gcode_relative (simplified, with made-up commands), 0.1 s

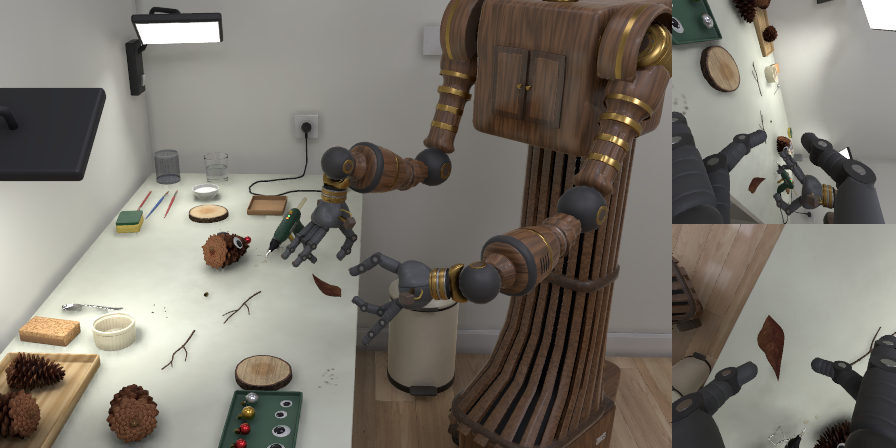R 566 -232 86, 15 0 -99, 98 -16 15, 57, tips 0 -38 134, 23 100 131, 0 37 136, -23 103 129. L 732 50 181, 49 -85 -18, -10 -26 96, 39, tips 0 29 145, 23 -103 129, 0 -28 147, -23 -103 129. Camera 1637 986 860, -62 -68 -39, -74 67 0

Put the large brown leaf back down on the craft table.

T1 G91 G1 X-2.3 Y-0.5 Z13.1 A0.1 B-2.2 C0.0 S56.6
T2 G91 G1 X0.0 Y0.0 Z0.0 A0.0 B0.0 C0.0 S39.5
